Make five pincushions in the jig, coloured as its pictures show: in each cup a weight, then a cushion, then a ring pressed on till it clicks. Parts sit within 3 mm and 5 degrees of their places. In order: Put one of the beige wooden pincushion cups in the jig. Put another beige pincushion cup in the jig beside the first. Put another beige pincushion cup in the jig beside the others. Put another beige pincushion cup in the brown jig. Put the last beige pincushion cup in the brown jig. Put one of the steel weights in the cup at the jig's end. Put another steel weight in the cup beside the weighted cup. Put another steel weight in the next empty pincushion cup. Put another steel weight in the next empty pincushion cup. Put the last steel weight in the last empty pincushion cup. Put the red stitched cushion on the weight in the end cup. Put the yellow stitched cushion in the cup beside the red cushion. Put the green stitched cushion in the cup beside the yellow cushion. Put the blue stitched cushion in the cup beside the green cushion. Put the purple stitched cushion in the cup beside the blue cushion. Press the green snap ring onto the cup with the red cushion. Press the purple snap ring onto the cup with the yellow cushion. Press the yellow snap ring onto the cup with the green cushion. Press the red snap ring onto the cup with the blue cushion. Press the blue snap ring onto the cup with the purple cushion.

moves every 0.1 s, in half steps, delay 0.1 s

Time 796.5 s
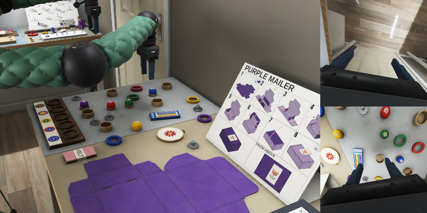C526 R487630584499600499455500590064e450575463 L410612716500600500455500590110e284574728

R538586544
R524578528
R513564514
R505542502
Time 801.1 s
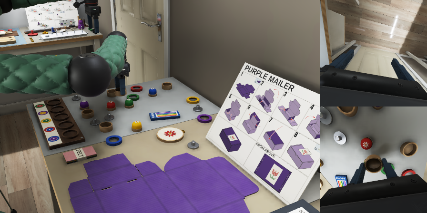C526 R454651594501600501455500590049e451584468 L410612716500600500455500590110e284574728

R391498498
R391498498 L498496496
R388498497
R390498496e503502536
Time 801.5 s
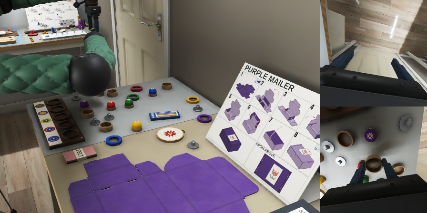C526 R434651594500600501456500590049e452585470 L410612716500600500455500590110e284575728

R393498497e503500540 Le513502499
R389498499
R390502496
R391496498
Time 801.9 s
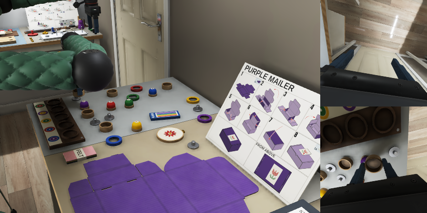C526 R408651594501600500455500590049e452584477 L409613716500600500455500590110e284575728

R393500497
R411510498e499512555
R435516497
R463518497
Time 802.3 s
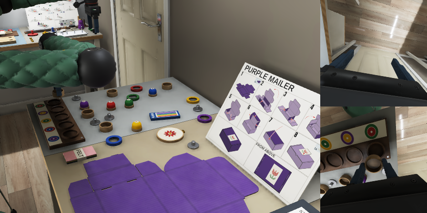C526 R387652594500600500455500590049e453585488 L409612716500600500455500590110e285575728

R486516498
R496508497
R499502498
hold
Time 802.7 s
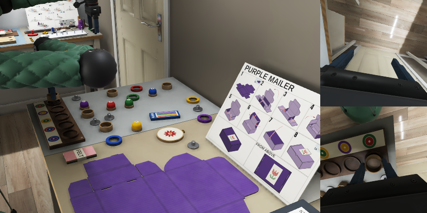C526 R382656594500600500456500590049e452588491 L410612716500600500455500590110e285575728

R499500498
hold
hold
hold
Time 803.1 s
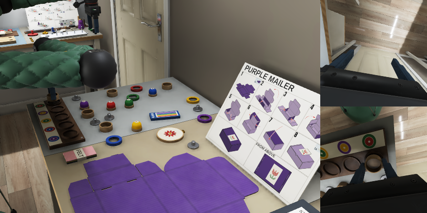C526 R382656594500600500455500590049e452588491 L409612716500600500455500590110e285575728

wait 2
R499504498
R500512500
R502518499
R501518497
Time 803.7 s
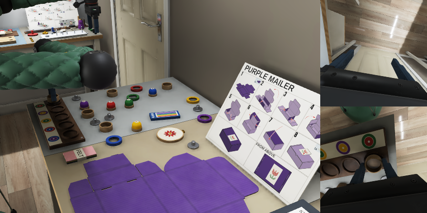C526 R382658595500600500455500590049e452589491 L409612716500600500455500590110e285575728

R499514498
R499508498
R499504498
hold
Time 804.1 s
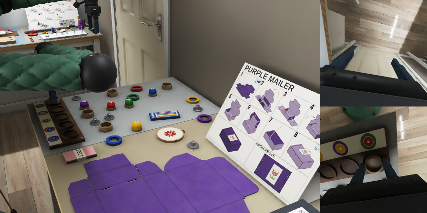C526 R383661595500600500455500590049e452591491 L409612716500600500455500590110e285575728

hold
R499502498500500500514
hold
hold
hold
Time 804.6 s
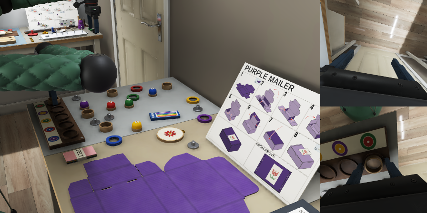C526 R383662595500600500455500590063e452591491 L410612716500600500455500590110e285575728

R498494496
R498482496
R502468499
R519454507
R539448517
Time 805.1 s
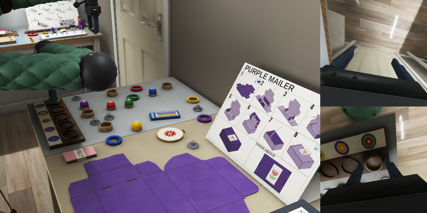C526 R383658595500600500455500590063e452590491 L409612716500600500455500590110e285575728

R562456529e498474496
R581472537e500484496
R595486542e499496498
R592494541e500504504
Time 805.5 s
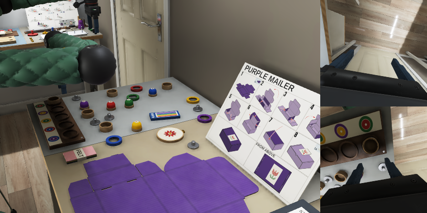C526 R395650601500600500455500590063e453584489 L409612716500600500455500590110e285575728

R592500541e500510509
R594492545 Le514496498
R593500543
R595496544
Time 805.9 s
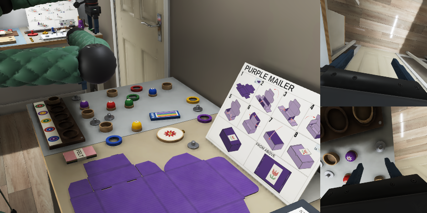C526 R413650609500600500455500590063e452583490 L410612716500600500455500590110e285575728

R595502544
R592502541
R572510532
R552516522
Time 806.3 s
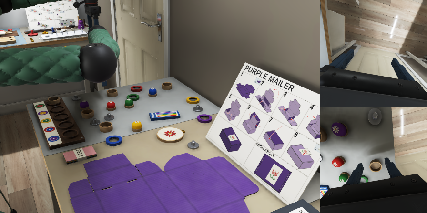C526 R435650619499600500455500590063e452584494 L410612716500600500455500590110e284574728

R527518512
R512514503
R502508499
hold
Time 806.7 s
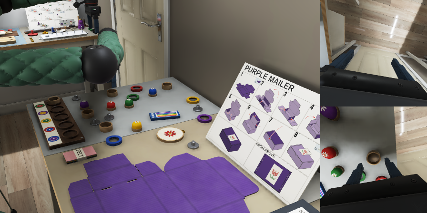C526 R443654623500600500455500590063e452587497 L410612716500600500455500590110e284574728

R499500498
hold
hold
hold
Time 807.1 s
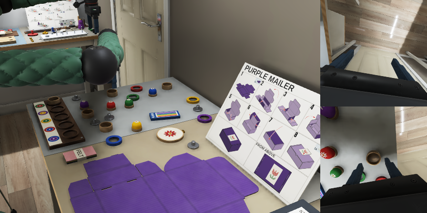C526 R443655623500600500455500590063e452587497 L409612716500600500455500590110e284574728

R496508497
R496520497
R496532497
R498534496
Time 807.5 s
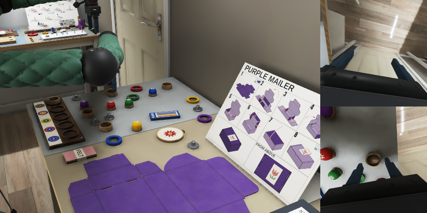C526 R443657623500600500455500590063e452588497 L409612716500600500455500590110e284574728

R498528496
R499520498
R499510498
R499506498
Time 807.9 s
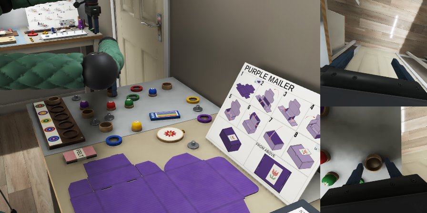C526 R443664623500600500455500590063e452592497 L410612716500600500455500590110e284574728

hold
hold
R498496496500500500460
R498496496500500500460
R499496498500500500460
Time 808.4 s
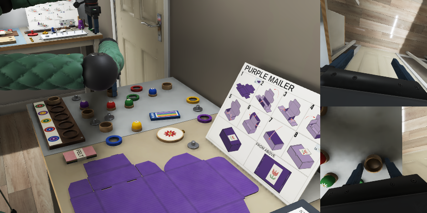C526 R443665623500600500455500590063e452592497 L409612716500600500455500590110e284574728

R499496498500500500460
R499494498500500500490
R498482496500500500490
R496466495500500500490
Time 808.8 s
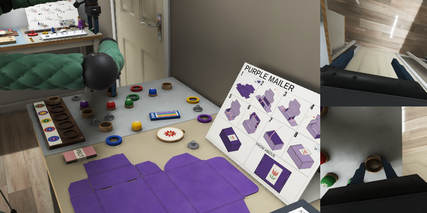C526 R443664623500600500455500590048e452592497 L409612716500600500455500590110e284574728

R485448487
R469438472e502472486
R449446451e502474471
R430464435e502484457
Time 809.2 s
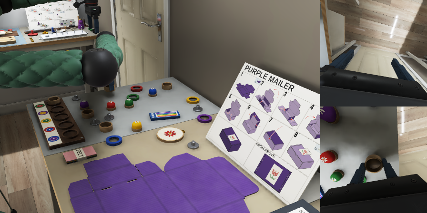C526 R440655620500600500455500590048e452587495 L410612716500600500455500590110e284574728

R419482425
R419492425
R416498424
R416498424
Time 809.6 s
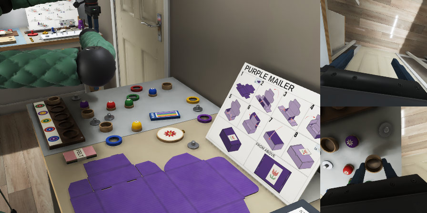C526 R424651606501600500455500590048e453584484 L409612716500600500455500590110e284575728

R416498424
R416498424e499504461
R417500426e497502466 Le513500499
R420502427e497506470
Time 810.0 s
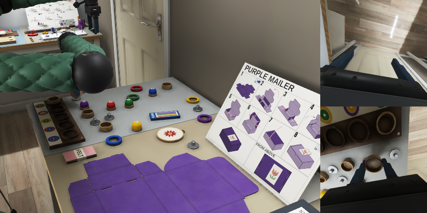C526 R407651591500600500455500590048e452584474 L409612716500600500455500590110e284574728

R432514439e498518477 Le514512498
R451514457e500516485
R472522473e499520494
R489512490
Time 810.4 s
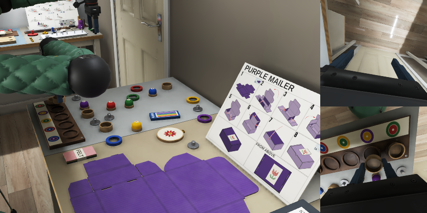C526 R393653578500600500455500589048e451586468 L409612716500600500455500589110e284574728

R496510495
hold
R498500496
hold
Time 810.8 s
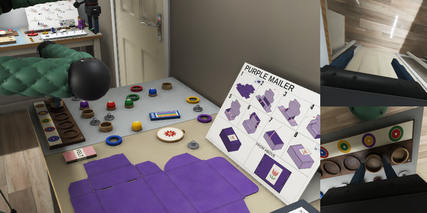C526 R391656577500600500455500590048e451587468 L410612716500600500455500590110e284574728

hold
hold
R499504498
R499510498
R499514498
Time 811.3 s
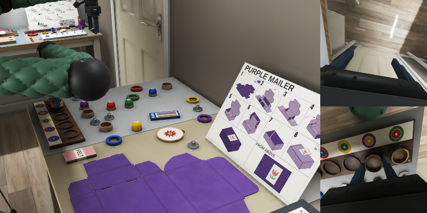C526 R391656577500600500455500590048e451588468 L409612716500600500455500590110e284574728

R499516498
R499516498
R499514498
R499508498
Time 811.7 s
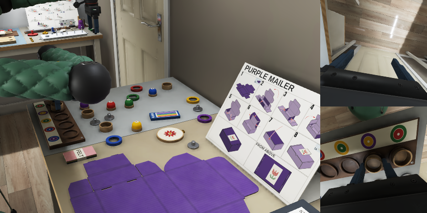C526 R391660577500600500455500590048e451590468 L409612716500600500455500590110e284574728

R499504498
R499502498
hold
hold
R499502498500500500515
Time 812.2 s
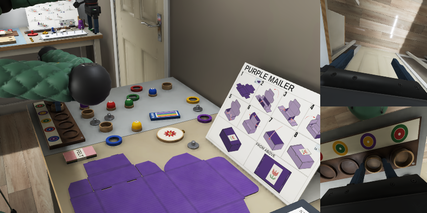C526 R391661577500600500455500590048e451591468 L409612716500600500455500590110e284574728

hold
hold
hold
R499492498502500499500
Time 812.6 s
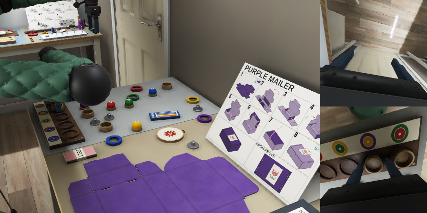C526 R391662577500600500455500590063e451591468 L410612716500600500455500590110e284574728

R499476498
R511458504
R529446515
R556452529e500470504
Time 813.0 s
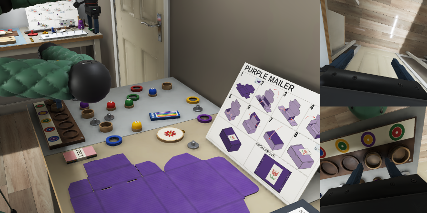C526 R392657578500600500455500590063e451589468 L410612716500600500455500590110e284574728

R578466543
R593480552
R599492556
R598498554e504502527
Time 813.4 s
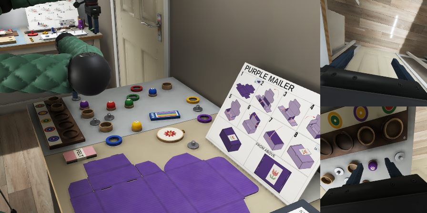C526 R410650588500600500455500590063e451584469 L409612716500600500455500590110e284574728

R598498554
R598496554
R598498554
R600498555
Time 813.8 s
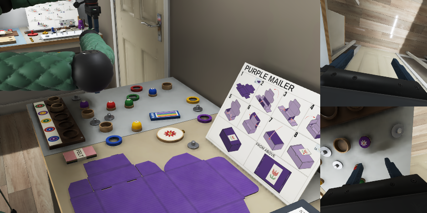C526 R431650600499600500455500589063e452584475 L409612716500600500455500590110e284574728

R599498556e502502556
R599498556
R598496554
R600496555
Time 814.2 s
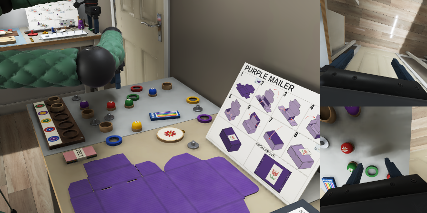C526 R449650610499600500455500590063e453584484 L410612716500600500455500590110e284574728

R596498555
R599498556
R599498556
R598498554
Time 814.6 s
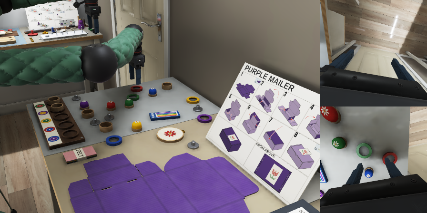C526 R470650622499600500455500589063e452585497 L409612716500600500455500590110e284574728

R598496554
R599496556
R596498555
R586504548
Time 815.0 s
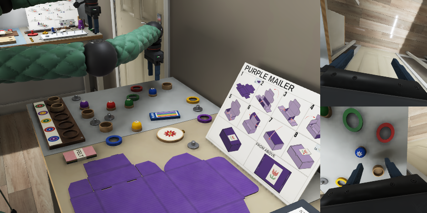C526 R494650636499600500455500589063e450587514 L410612716500600500455500590110e284574728

R568514537
R541518523
R519518509
R507512501
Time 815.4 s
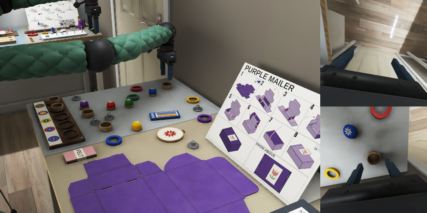C526 R507653643499600500455500590063e445589530 L410612716500600500455500590110e284574728

hold
hold
R497498499
hold
